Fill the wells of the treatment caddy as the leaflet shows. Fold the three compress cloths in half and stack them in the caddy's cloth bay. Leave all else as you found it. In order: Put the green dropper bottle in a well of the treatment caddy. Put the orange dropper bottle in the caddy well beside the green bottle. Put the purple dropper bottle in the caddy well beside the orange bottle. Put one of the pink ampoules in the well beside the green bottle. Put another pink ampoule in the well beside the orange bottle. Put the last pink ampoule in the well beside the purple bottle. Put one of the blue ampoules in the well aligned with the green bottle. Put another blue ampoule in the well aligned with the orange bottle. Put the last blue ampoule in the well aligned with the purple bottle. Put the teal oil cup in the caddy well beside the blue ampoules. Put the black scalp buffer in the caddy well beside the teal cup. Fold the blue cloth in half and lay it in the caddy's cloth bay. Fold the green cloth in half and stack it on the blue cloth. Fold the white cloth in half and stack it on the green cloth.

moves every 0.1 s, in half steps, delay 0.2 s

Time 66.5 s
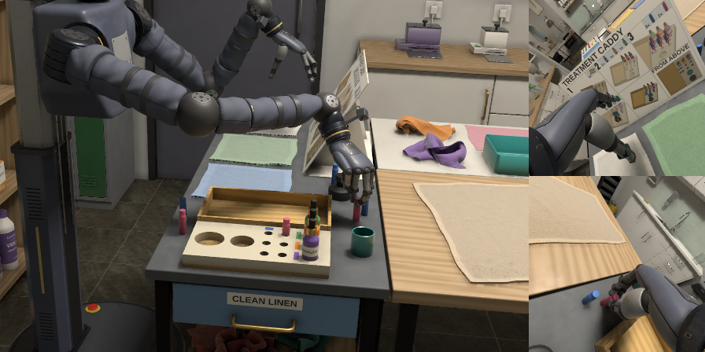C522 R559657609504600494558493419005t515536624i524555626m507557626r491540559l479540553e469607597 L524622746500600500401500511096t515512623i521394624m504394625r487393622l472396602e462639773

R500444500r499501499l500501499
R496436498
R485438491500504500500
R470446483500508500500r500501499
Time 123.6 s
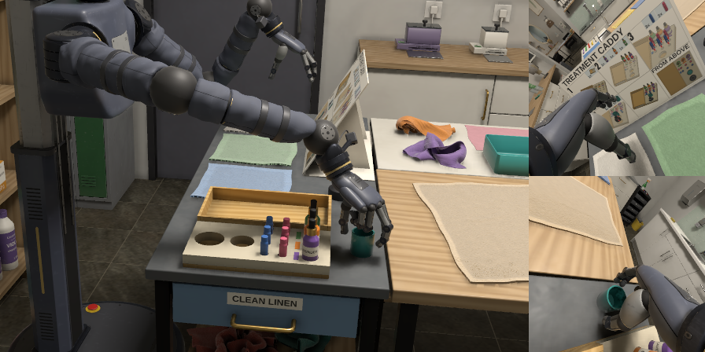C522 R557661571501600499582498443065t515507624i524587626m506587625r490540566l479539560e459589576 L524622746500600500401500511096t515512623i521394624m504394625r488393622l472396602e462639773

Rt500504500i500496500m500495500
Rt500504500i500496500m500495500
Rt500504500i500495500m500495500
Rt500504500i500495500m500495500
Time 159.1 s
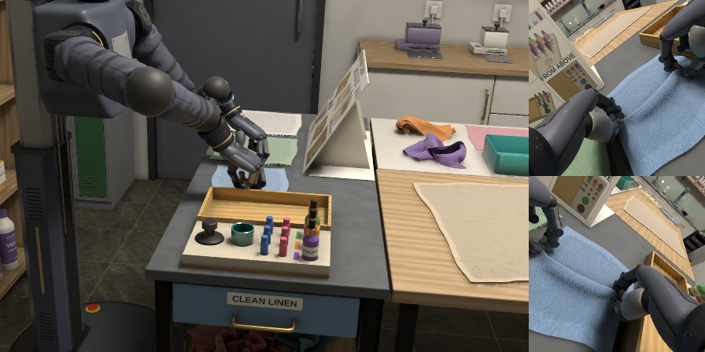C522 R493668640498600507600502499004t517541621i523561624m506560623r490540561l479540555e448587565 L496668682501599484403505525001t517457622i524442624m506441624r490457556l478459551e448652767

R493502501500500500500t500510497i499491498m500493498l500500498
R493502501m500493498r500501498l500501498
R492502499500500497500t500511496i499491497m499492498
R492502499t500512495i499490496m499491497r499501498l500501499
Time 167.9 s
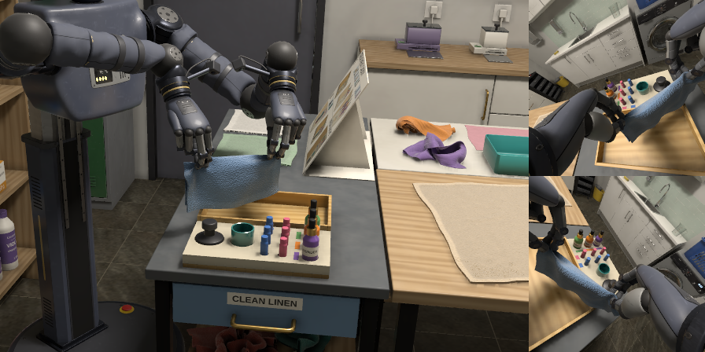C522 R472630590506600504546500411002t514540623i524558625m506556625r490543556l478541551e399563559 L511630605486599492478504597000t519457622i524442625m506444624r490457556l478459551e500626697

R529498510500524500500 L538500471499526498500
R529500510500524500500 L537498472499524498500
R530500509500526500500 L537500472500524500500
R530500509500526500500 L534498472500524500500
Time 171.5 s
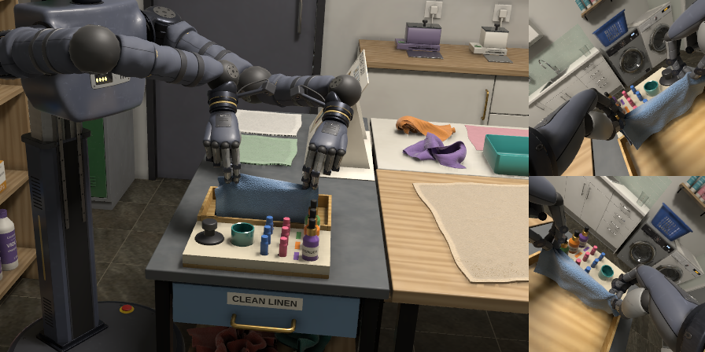C522 R488640593506600495502495400001t513541623i524557625m506557626r490543556l478541551e423571575 L530640587482597481523523595000t520456623i524442626m506445624r490457556l478459551e498613678

R501518507 L500522510493500501500
R502516512497500500500 L501518514496500501500
R501514517497500500500e516504516 L501512517
R501510520e513498515 L502510522
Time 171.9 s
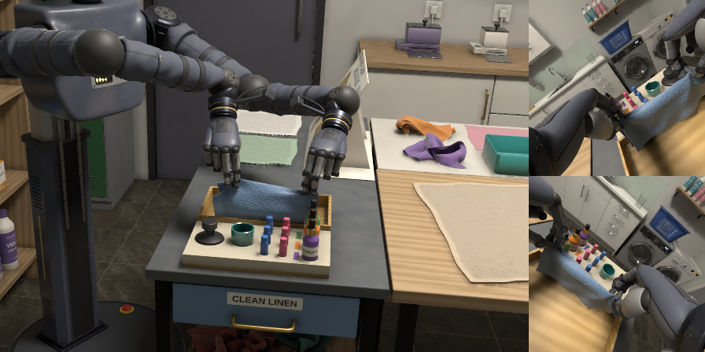C522 R488644594506600492502492400001t513541623i524557625m506557626r490543556l478541551e425573576 L530644588482595473522531593000t520456623i524442626m506445624r490457556l478459551e497619682

R501508520498500501500e511500514 L502508524
R501508520 L501510523
R501508520 L502508522
R501510520499500498500 L502510522
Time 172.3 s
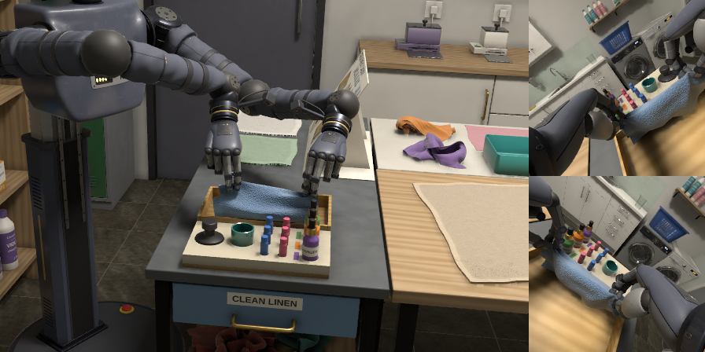C522 R488646598506599491502491400001t513541623i524557625m506557626r490543556l478541551e428573579 L530646592482594472522531592000t520456623i524442626m506445624r490457556l478459551e498623686

R501510520 L502510522501500502500
R501512520 L502510522
R502512519 L502512522503500500500
R502510519 L501510520
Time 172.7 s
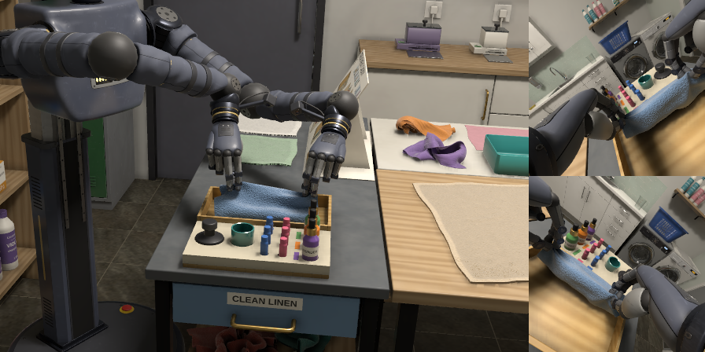C522 R488648602506599490502490401001t513541623i524557625m506557626r490543556l478541551e430575582 L531648597481594473522531592000t520456623i524442626m506445624r490457556l478459551e498626690

R501508517 L501508517
R500506513 L500508513
R499506508 L499506508
L501502504
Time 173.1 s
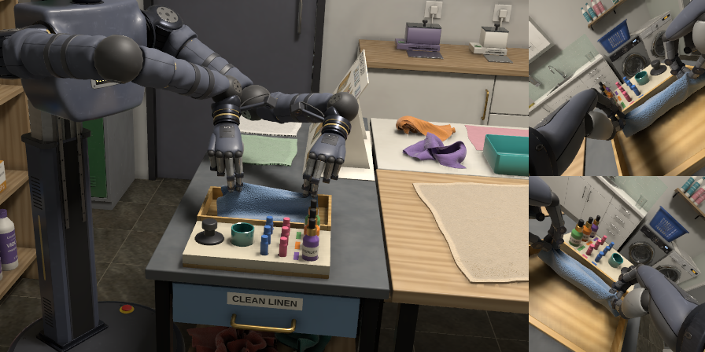C522 R489650606506599490502490401001t513541623i524557625m506557626r490543556l478541551e432577584 L531650601482595474522530593000t520456623i524442626m506445624r490457556l478459551e498628693

hold
R500500500
hold
L498500501
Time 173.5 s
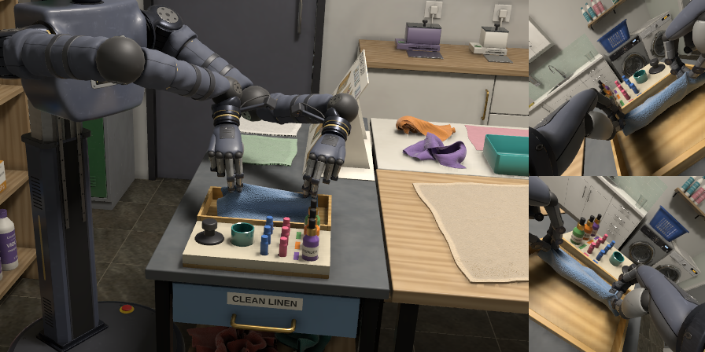C522 R489651606506599490502490401001t513541623i524557625m506557626r490543556l478541551e432577585 L531651602481595474522530593000t520456623i524442626m506445624r490457556l478459551e498628693

R501502504 L498504504502500499500
R499506508 L501508507
R499512511 L502512512
R500514513e506520508 L501514514503500500500
R501514514e507528505 L501514517e503504516
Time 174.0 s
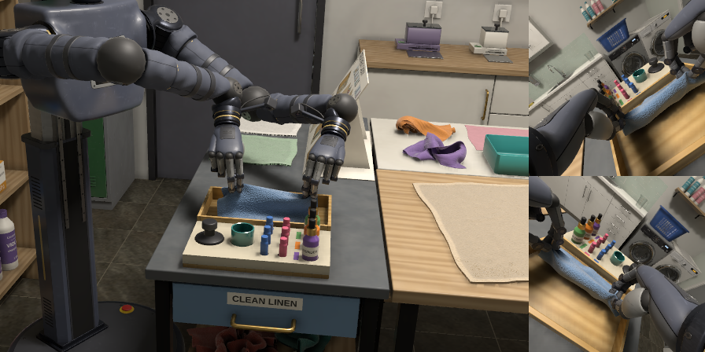C522 R489652608506599490502490401001t513541623i524557625m506557626r490543556l478541551e433578585 L531652603482595474522529593000t520456623i524442626m506445624r490457556l478459551e498629695

R503514516e505532503 L501514517503500500500
R503516516e506528508 L503514516e500502513
R500520516e506526508 L500518516503500500500
R500518516e504528507 L501518514e501512507
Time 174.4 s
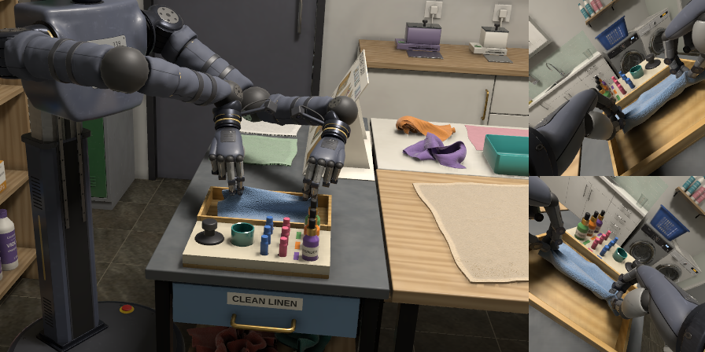C522 R489655611506599490502490401001t513541623i524557625m506557626r490543556l478541551e434584587 L532655606482595476522527594000t520456623i524442626m506445624r490457556l478459551e498629698

R501514514e504524507 L503514513504500499500
R500518513e502526506 L501518514
R500518513e502528506 L500518513504500499500
R500518513e501532507 L500518513504500499500i497512496
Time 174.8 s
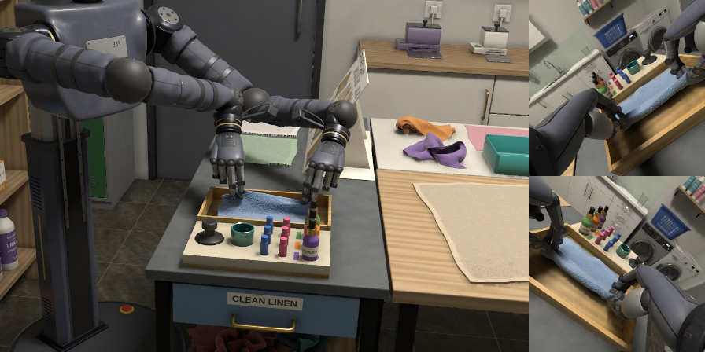C522 R490659614506599490502490401001t513541623i524557625m506557626r490543556l478541551e435590588 L532659609482596479522525594000t520456623i524442626m506445624r490457556l478459551e498631699

R502516512e501528507 L500516510504500499500
R500514510e501526507 L502514509
R499512508e500520503 L499512506503500500500
Re498512501 L500504503i498512495
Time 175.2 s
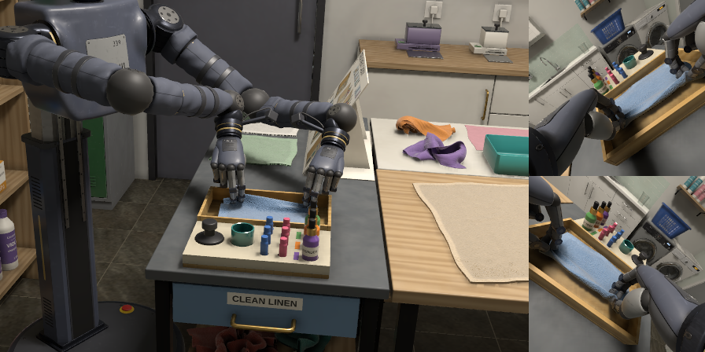C522 R490663616506599490502490401001t513541623i524557625m506557626r490543556l478541551e435596590 L532663612482597481522522595000t520456623i523442626m506445624r490457556l478459551e497632701

hold
hold
hold
hold
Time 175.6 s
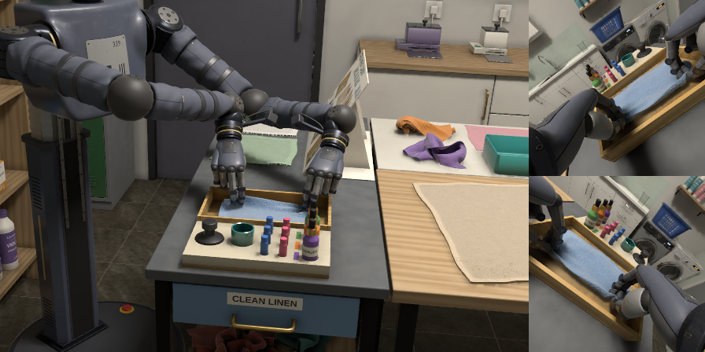C522 R490664617506599490502490401001t513541623i524557625m506557626r490543556l478541551e435598590 L532663613482597482522522595000t520456623i524442626m506445624r490457556l478459551e497632701

R500500497t504509497i498494498m499494497r500499502l500500501e497510497 L500500497t497492496i499507497m500503498r500501502l500501501
R499498496t503496500i499504499m500503498r500497506l501499503e495514494 Lt495507500i500497499m500494500r500502507l501501503
R499498496t502486501i500510500m500510499r500498507l501498507e493518495 L500498497t495517502i500491500m501488501r500502506l501502507
R500496497t502485502i500511500m500511500l500499504e495514497 L500496497t495519502i500490500m501487501l501501505
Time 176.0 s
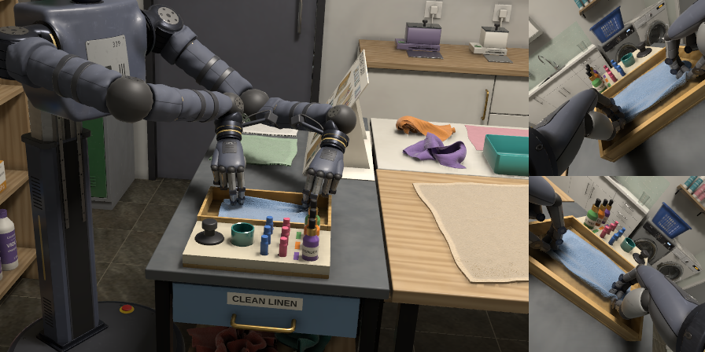C522 R490663617506599490502490401003t513540623i524558625m506558625r490542558l478541552e434599589 L532663612482597482522522595000t520457622i524441625m506444624r490459558l478459552e497633701

R500496497t501488502m500508501r500500502e496514498 L499496496t497515502i500491501r500500502
Rt500496501i500503501m500502501r500500502l500500502e495514497 Lt499505500i499495500m500497500r500500502l500500502
R499498498r500500502 L500496497i500499500
R499498498i500499500r500500502 L500496500t500501500i500501500m500501500r500500502l500500502
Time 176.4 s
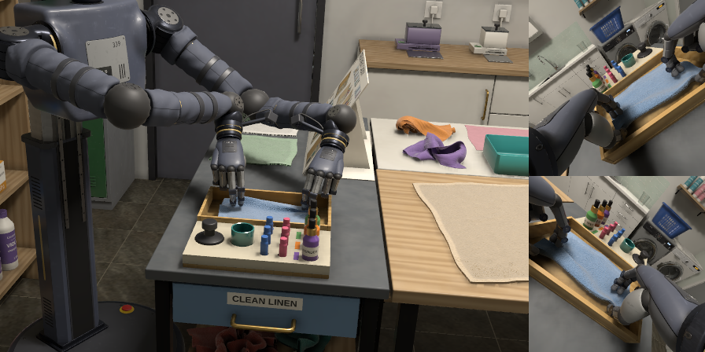C522 R490663616506599490502490401028t515525625i524569625m506568625r490541563l478540557e433602589 L532663612482597482522522595028t515474624i524431626m507431625r490460563l479461557e497632700

R500494500r500500502l500500501 L500494500t500501500i500502500r500500502
R500492500r500499501 L501494502
R500492503 L500492503
R500490503 L500488503
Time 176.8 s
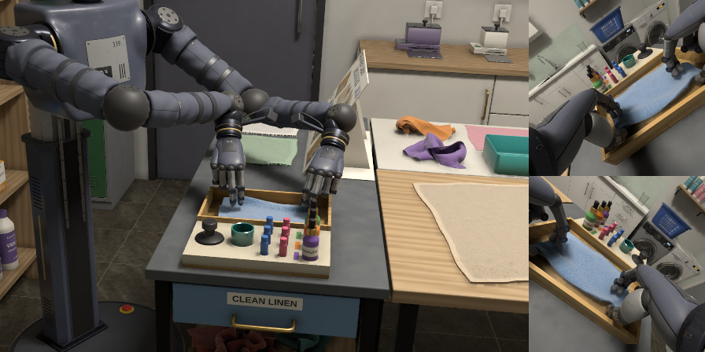C522 R490662616506599490502490401027t515525625i524568625m506568626r490541566l478539559e433602588 L532662612482597482522521595028t515475624i524432626m507432625r490460566l479461559e498632700

R499486506 L500486503t500499500
R499482506 L499482506
R501478507 L501478507
R501474507 L501472507
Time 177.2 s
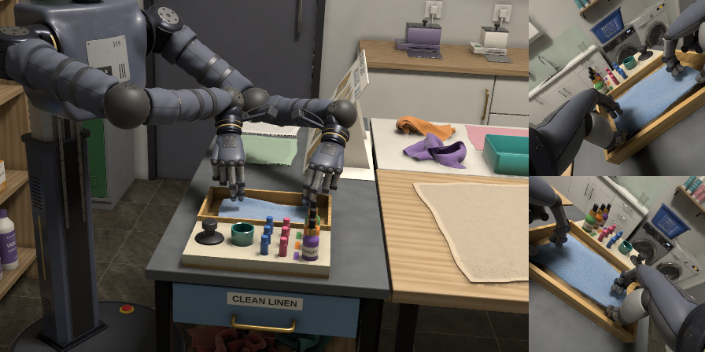C522 R490659617506599490502490401027t515525625i524568625m506568626r490540566l478539559e433601589 L532659612482597482522522595027t515474624i523432626m507432625r490460566l479461559e498631701

R499470506 L499468506
R500470503e503474497 L500470503
R500476503e504470499 L498476501
R501486502e502482499 L498486501
